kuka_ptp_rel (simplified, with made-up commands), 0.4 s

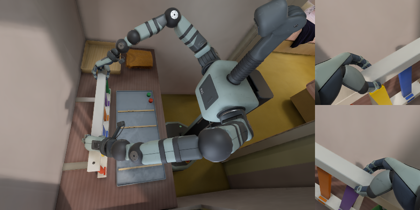R joints 123 33 39 82 13 -8 -19, 666 -162 1076, 9 47 -88, 99 0 10, 38, tips 13 13 105, 21 64 105, 6 63 105, -9 36 47. L joints 130 19 10 82 -14 -9 -1, 667 172 1076, 10 -47 -88, -99 1 -11, 38, tips 13 -11 104, 19 -62 105, 6 -61 105, -9 -36 47. Torso joints 781. Base. Camera 546 391 1727, -22 -49 -84, -98 11 19

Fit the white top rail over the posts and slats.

R: PTP_REL {A1 -0.77, A2 -0.16, A3 0.04, A4 -0.47, A5 -0.33, A6 -0.23, A7 0.15}
R: GRIP(22.8)
L: PTP_REL {A1 -0.50, A2 -0.41, A3 0.07, A4 -0.28, A5 0.50, A6 0.03, A7 0.43}
L: GRIP(22.9)
